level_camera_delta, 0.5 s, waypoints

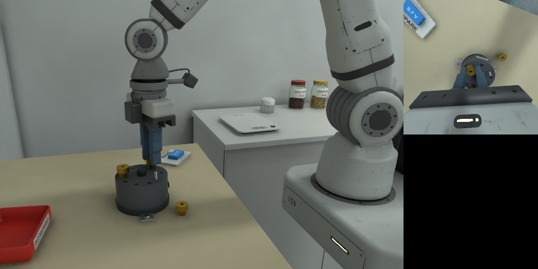R -98 257 621, -1 100 0, 59 0 -81, 22. Base. Camera 343, 0 32 95, 100 -1 0

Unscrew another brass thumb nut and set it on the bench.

R500500500500454500490 B500500500
